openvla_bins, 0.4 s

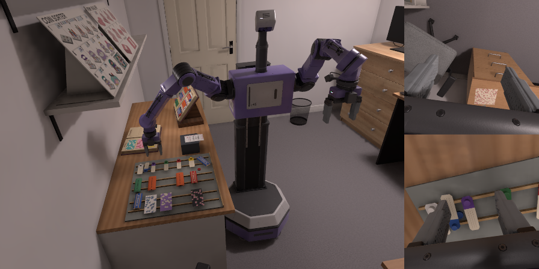R -274 107 1452, 7 86 51, 99 -10 3, 66. L 524 -65 966, 8 86 51, 99 -12 5, 94. Base. Camera 884, -8 -86 -51

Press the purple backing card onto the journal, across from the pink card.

150 162 67 127 126 128 180 128 128 128 128 128 128 255 128 128 128
